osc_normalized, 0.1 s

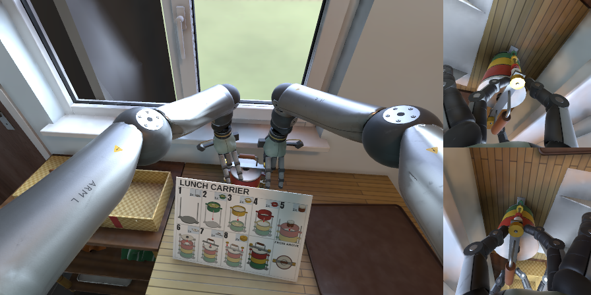R 714 -128 986, 9 7 -99, -99 -13 -10, 25, tips 0 -23 145, 23 102 129, 0 19 147, -23 103 129. L 723 27 987, 12 -8 -99, 94 34 8, 24, tips 0 22 145, 23 -102 130, 0 -20 147, -23 -102 129. Base. Head 4 41. Camera 143 5 1564, 75 5 -66, 7 -100 0

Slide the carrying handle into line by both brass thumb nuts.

[0.000, 0.000, 0.000, 0.000, 0.001, -0.007, 0.69, 0.000, 0.022, -0.006, 0.000, 0.000, 0.000, 0.000, -0.016, -0.009, 0.000, 0.000, 0.000, 0.000, 0.000, 0.000, -0.006, 0.000, -0.007, 0.74, 0.000, -0.040, -0.009, 0.000, 0.000, 0.000, 0.000, 0.038, -0.018, 0.000, 0.000, 0.000, 0.000, 0.000, 0.000, 0.000, 0.000]
